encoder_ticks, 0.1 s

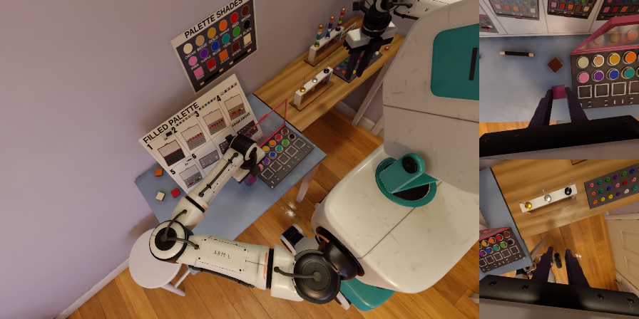R joints 120 67 -99 108 -73 105 -114, 400 -340 231, 0 0 -100, -41 -91 0, 30. L joints 90 44 -95 118 88 -86 83, 387 161 59, 0 1 -100, 14 -99 -1, 31. Torso joints 277. Base. Camera 115 289 857, 41 -16 -90, -60 -79 -13
3412,2811,927,3271,1220,3238,755,30,3072,2547,972,3393,3044,1065,2987,31,277,0,0,2048

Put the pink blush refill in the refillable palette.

3415,2810,930,3268,1223,3242,755,30,3066,2458,977,3380,3042,1068,3046,27,275,0,0,2048
